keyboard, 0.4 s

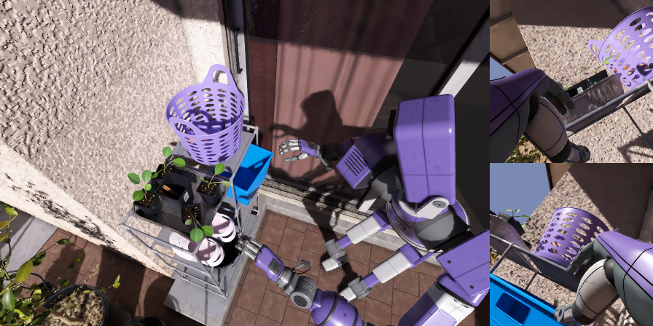R 130 882 686, -92 39 -6, -40 -92 1, 49, tips 15 15 124, 21 79 126, 4 79 126, -13 80 121. L -38 845 278, -74 41 54, 35 91 -22, 58, tips 15 -10 124, 21 -83 126, 4 -84 125, -12 -84 122. Camera 1826, -4 80 59, 100 5 0

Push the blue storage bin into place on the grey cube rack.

R> f36 L> f36
